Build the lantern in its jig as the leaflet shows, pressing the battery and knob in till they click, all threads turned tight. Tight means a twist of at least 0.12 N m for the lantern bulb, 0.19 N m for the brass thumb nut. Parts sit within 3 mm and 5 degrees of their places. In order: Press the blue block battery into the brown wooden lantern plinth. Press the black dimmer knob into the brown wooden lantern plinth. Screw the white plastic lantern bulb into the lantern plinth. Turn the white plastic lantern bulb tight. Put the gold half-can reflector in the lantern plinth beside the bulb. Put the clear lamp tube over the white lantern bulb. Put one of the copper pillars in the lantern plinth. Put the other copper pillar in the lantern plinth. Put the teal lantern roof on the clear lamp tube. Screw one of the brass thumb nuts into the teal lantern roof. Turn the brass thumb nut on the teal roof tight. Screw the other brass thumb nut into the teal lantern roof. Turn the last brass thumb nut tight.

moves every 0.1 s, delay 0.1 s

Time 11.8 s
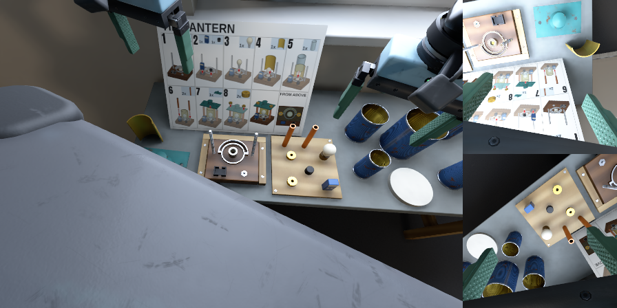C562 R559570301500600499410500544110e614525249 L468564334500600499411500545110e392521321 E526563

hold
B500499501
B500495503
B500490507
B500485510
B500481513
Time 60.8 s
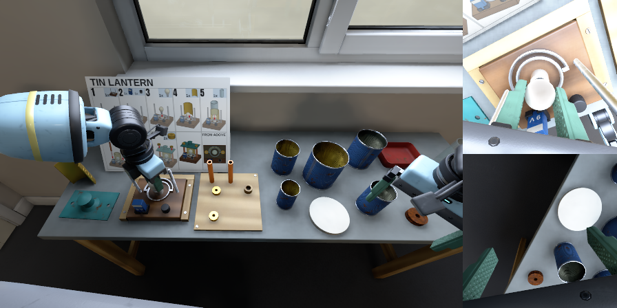C550 R581596291500600500437500577110e640540241 L447627330500600498577498436034e387541293 E506550

hold
hold
L500500500500498500500
L500500500500484500500
L500500500500466500500e500499500
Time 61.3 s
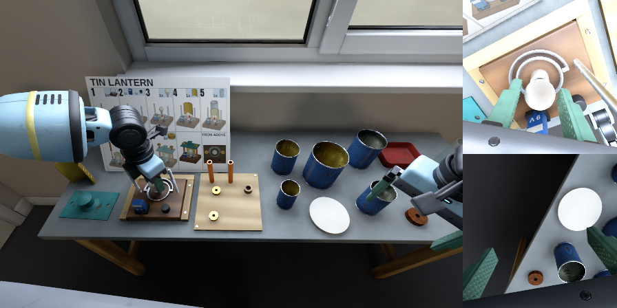C550 R581596291500600500437500577110e640540241 L447627330500600498577498437044e387541293 E506550

L500500500500452500500
L500499500500444500500
L500500500500441500500e499501499
L500500500500442500500
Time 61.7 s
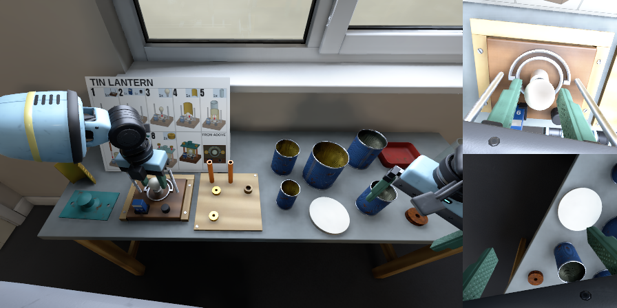C550 R581596291500600500437500577110e639540241 L447627330501600498600499496044e386541293 E506550

L500500500500442500500
L500501500500442501500e500501500
L500500500500443501500
L500500500500443500500
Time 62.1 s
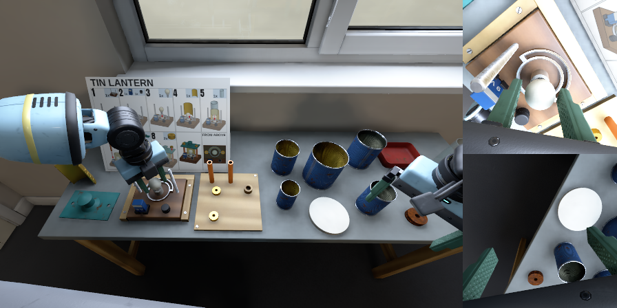C550 R581596291500600500437500577110e640540241 L447627330502600499560500580044e386542293 E506550

L499500500500442500500e500501500
L500500500500442500500
L501499500500443500500
L500500500500443500500e500501500
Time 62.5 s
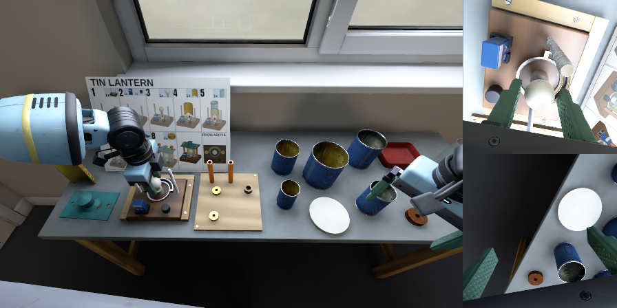C550 R581596291500600500437500577110e640540241 L447627330502600500490500600044e385542292 E506550

L500500501500443500500
L500500500500443500500
L499500500500442500500e500501500
L500500500500442500500
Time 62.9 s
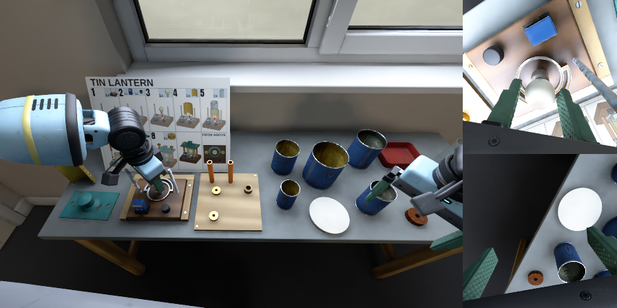C550 R581596291500600500437500577110e639540241 L447627330501600501419500559044e385544292 E506550

L501500500500442500500
L500501499500442500500e500502500
L499500500500441500500
L500499500500440500500
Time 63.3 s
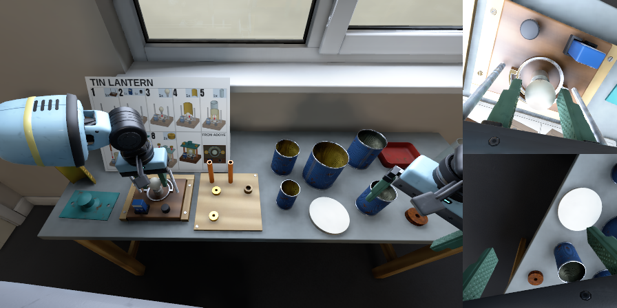C550 R581596291500600500437500577110e640540241 L447627330500600500403500477044e385544292 E506550

L500500500500439500500e500501500
L500500500500439500500
L500500500500442500500
L500500500500452500500
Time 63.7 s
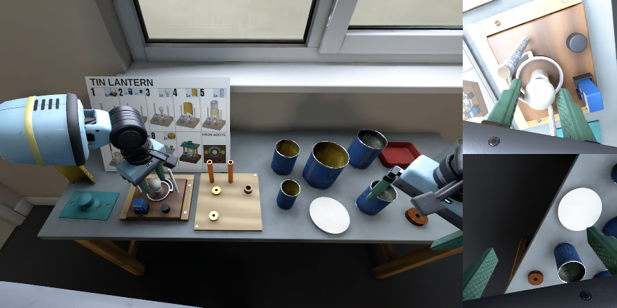C550 R581596291500600500437500577110e640540241 L447627330499600499457499410044e385545292 E506550

L500500500500465500485e500499500
L500500500500481500500
hold
hold
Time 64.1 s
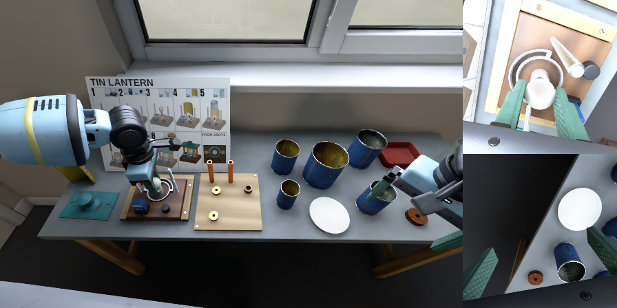C550 R581596291500600500437500577110e640540241 L446627330500600498509498400034e385546292 E506550

L500500500500504500500
L501500500500519500494
L501500500500536500500
L500500500500547500500
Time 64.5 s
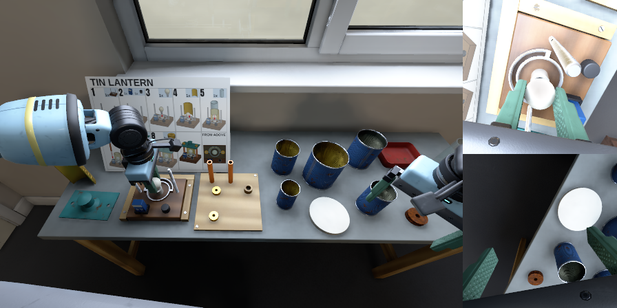C550 R581596291500600500437500577110e640540241 L446627330499600498491498400033e385546292 E506550

L500500500500552500500e501496501
L500500500500553500500
L501500500500554500500
L500500500500554500500e501497501
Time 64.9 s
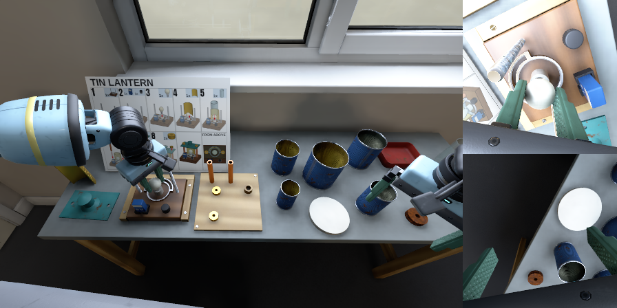C550 R581596291500600500437500577110e640540241 L446627330499600499431499427033e385545292 E506550

L500500500500554500500
L500500500500555500500
L500500500499555500500e500497500
L500500500499554500500
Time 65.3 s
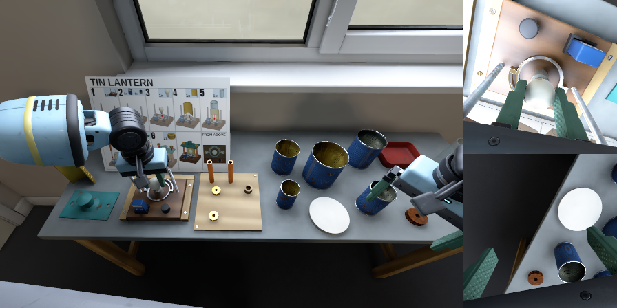C550 R581596291500600500437500577110e639540241 L447627330500600501400500509033e385544292 E506550

L500500499500554500500e501496501
L499500499500554500500
L499500500499554500500
L499500500499554500500e500498500
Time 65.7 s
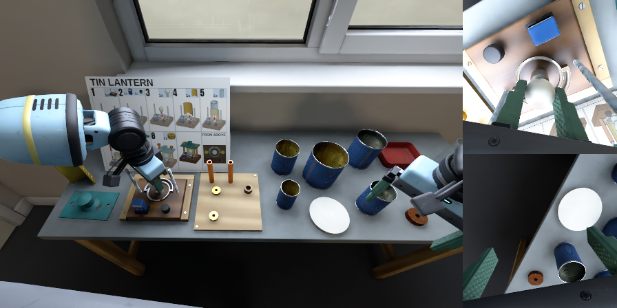C550 R581596291500600500437500577110e639540241 L447627330501600501430500571033e385543292 E506550

L500500500500554500500
L500500500500555500500
L500500500500554500500e501497501
L500500500500549500500
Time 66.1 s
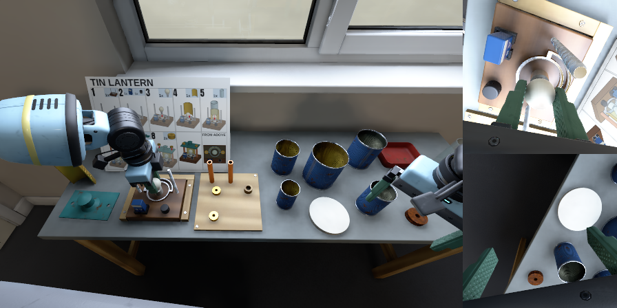C550 R581596291500600500437500577110e640540241 L447627330501600500502500600033e385543292 E506550

L500500500499544500500
L500500500499539500500
L500500501500535500500e503497502
L500501501500530500504
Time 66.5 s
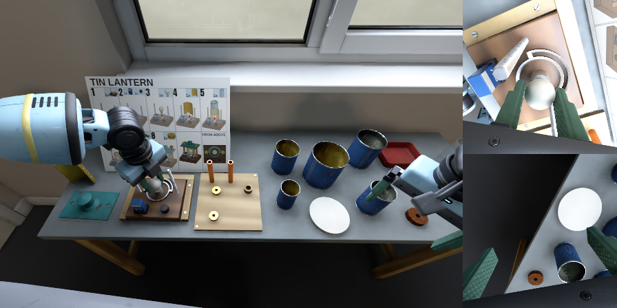C550 R581595291500600500437500577110e640540241 L447627330502600499562500578034e385542292 E506550

L500501501500526500500
L501500500500521500500
L501500500501517499500
L501500500501510499500
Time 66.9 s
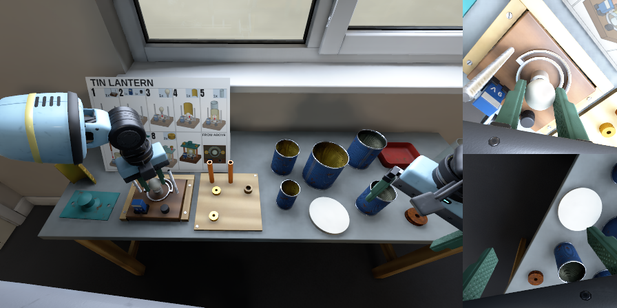C550 R581596291500600500437500577110e640540241 L446628330501600498586500550034e386542293 E506550

L500500501
L500500501500502500500
L500500501500501500504
L500500501500501500511
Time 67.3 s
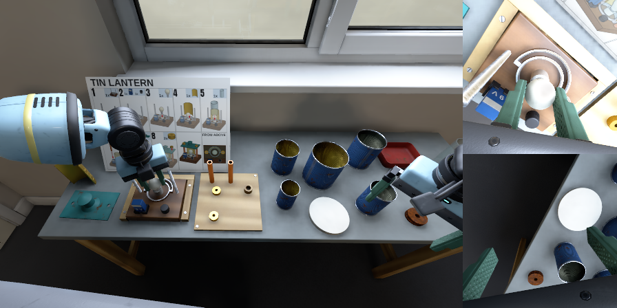C550 R581596291500600500437500577110e640540241 L446628330502600499590499543034e386542293 E506550

hold
hold
hold
L500499500
L500492500
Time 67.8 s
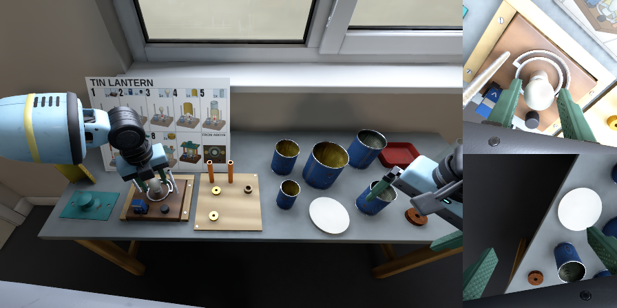C550 R581596291500600500437500577110e639540241 L446628330502600499591499542045e386542293 E506550

L500483500
L500470499e496484497
L499461500500499501482e494480495
L494457501499496501500e493480493
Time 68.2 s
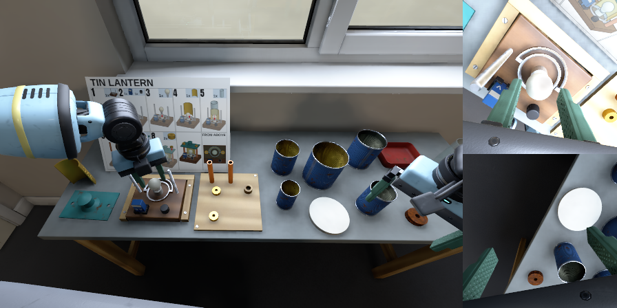C550 R581596291500600500437500577110e640540241 L447620330502600499591499542045e384538292 E506550

L489461503499494501500
L484474504500492500500
L479488505500490500500
L471496508500486500500
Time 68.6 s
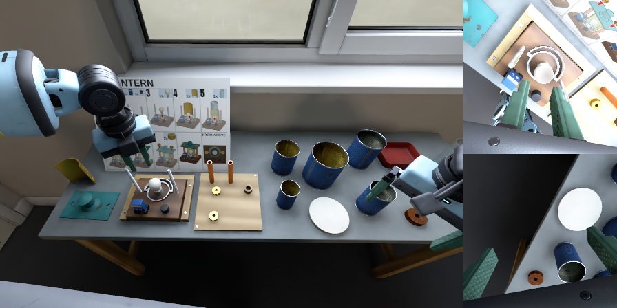C550 R581596291500600500437500577110e639540241 L442605332501600499587500549027e381532288 E506550

L464500510500482500500
L459505511500480500500e485502485
L456508512500478501500
L451511514500475501500
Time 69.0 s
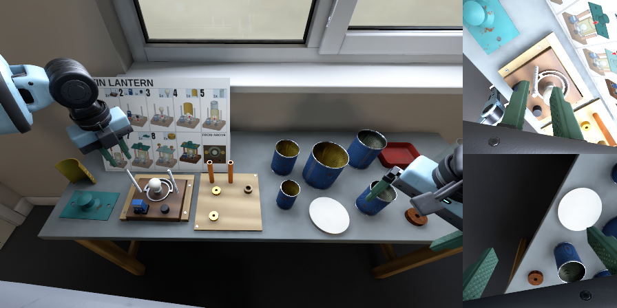C550 R581596291500600500437500577110e640540241 L428605336501600499572500569027e374532282 E506550

L446512515500473500500
L443514515500472500500e490506488
L444513515501473501500e493505491
L446512515501474501500e496505495
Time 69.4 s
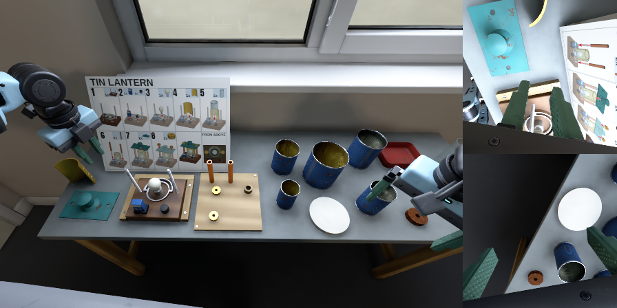C550 R581596291500600500437500577110e640540241 L405610342501600499540501591027e369535276 E506550

L450512513500475501500e499505499
L462509510500481501500
L476506507501488501500
L489502504501494500500
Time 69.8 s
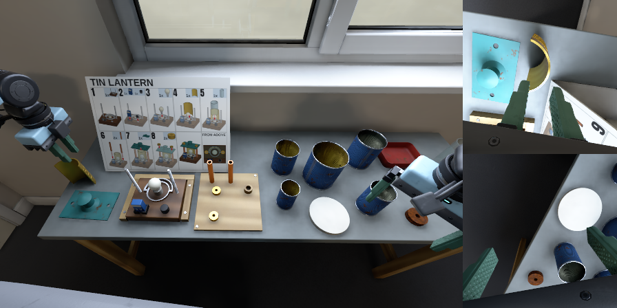C550 R581596291500600500437500577110e640540241 L385614348500600499507501600027e369537275 E506550

hold
hold
L500501500
L500506501
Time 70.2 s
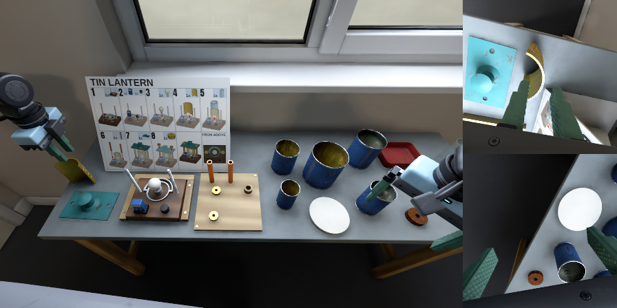C550 R581596291500600500437500577110e640540241 L382615349501600500501500600027e369538275 E506550

L499511502500501501500
L500516502
L500518501
L500517500
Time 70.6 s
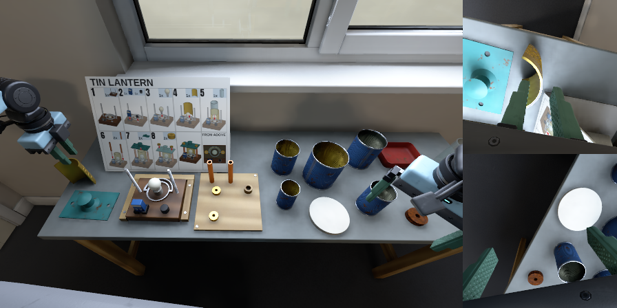C550 R581596291500600500437500577110e640540241 L382620349500600500502500600027e370540277 E506550

L500513500
L500508500
hold
hold
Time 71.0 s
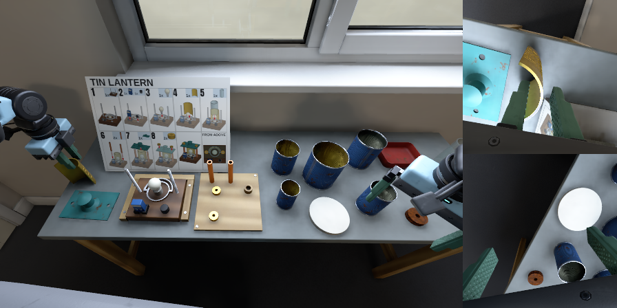C550 R581596291500600500437500577110e640540241 L382625349500600500502500600027e371542278 E506550

L500499500500500500474
hold
L500500500
hold
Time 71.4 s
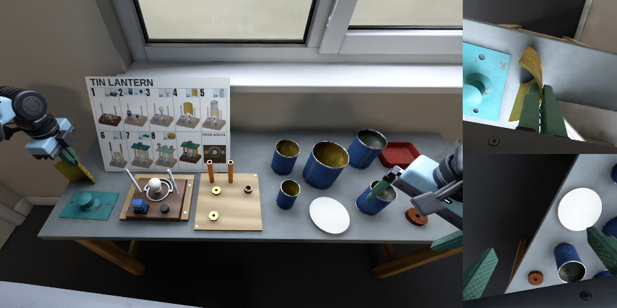C550 R581596291500600500437500577110e640540241 L382625349500600500502500600003e371542278 E506550

L500499500
L500493500
L500486500
L500483500
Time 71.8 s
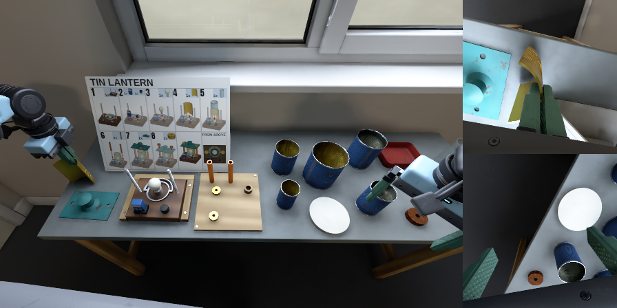C550 R581596291500600500437500577110e640540241 L382623349500600500502500600003e370542277 E506550

L500484500
L500490500
L500496500
hold
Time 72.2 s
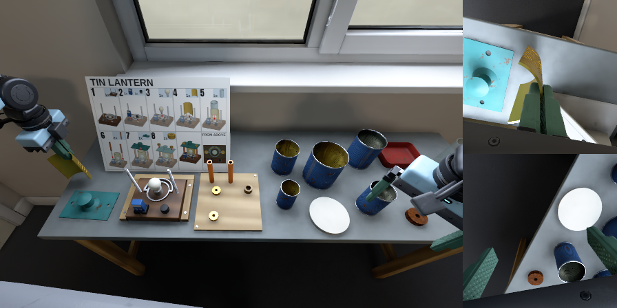C550 R581596291500600500437500577110e640540241 L382618349500600500502500600003e369540276 E506550

hold
L508493499e500494500
L518485497e500489500
L531475496
L541467494
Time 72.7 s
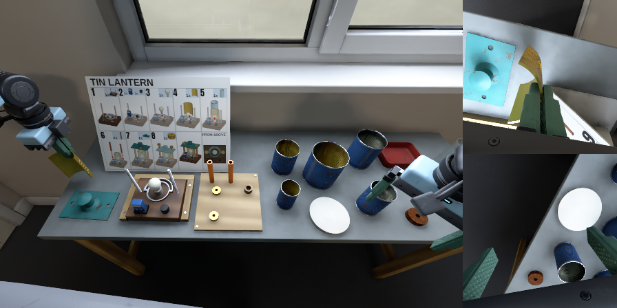C550 R581596291500600500437500577110e640540241 L385614349500600500502500600003e369537276 E506550

L547462493
L549461493
L550461493e510483509
L550462493499499499500e513481512
